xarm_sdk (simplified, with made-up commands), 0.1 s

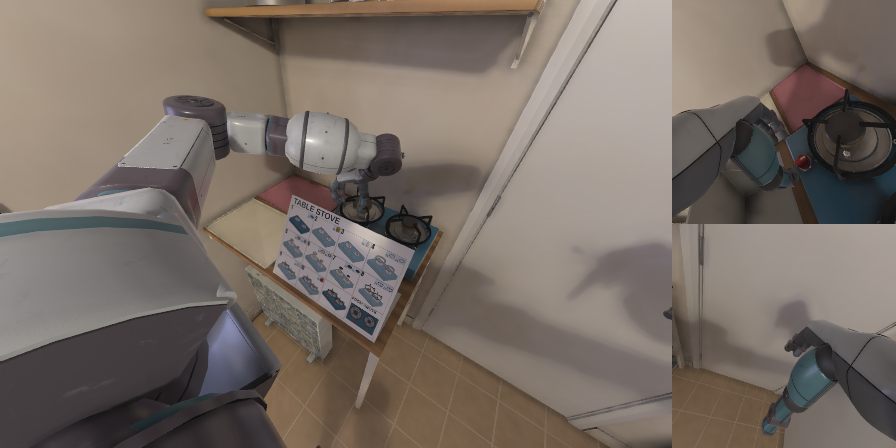R 672 -287 244, 0 0 -100, 100 0 0, 119, tips 21 -14 152, 30 130 154, 6 130 154. L 589 479 206, -3 0 -100, 10 -100 0, 59, tips 22 -19 153, 30 -98 154, 6 -98 154. Base. Head 45 42. Camera 97 59 689, 53 53 -67, 71 -71 0
right.set_servo_cartesian([672.4, -287.3, 244.2, 180.0, 0.0, 90.0])
right.set_gripper_position(850)
right.move_thumb(21.3, -13.6, 151.9)
right.move_index(30.0, 129.6, 153.6)
right.move_middle(5.7, 130.3, 154.5)
left.set_servo_cartesian([588.5, 479.0, 205.7, -179.9, 1.5, 5.5])
left.set_gripper_position(419)
left.move_thumb(21.6, -18.6, 153.0)
left.move_index(29.9, -97.6, 154.2)
left.move_middle(5.7, -97.8, 154.2)
base.move(0.0, 0.0, 0.0)
head.move(45.0, 42.0)

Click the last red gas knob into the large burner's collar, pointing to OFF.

right.set_servo_cartesian([672.2, -287.1, 243.9, 180.0, 0.0, 90.0])
right.move_index(30.0, 129.5, 153.6)
right.move_middle(5.7, 130.2, 154.5)
left.set_servo_cartesian([588.9, 479.1, 248.7, -179.7, 0.4, 5.5])
left.set_gripper_position(463)
left.move_thumb(21.7, -15.5, 152.9)
left.move_index(29.9, -101.0, 154.2)
left.move_middle(5.7, -100.3, 154.2)
base.move(-0.1, 0.0, 0.0)
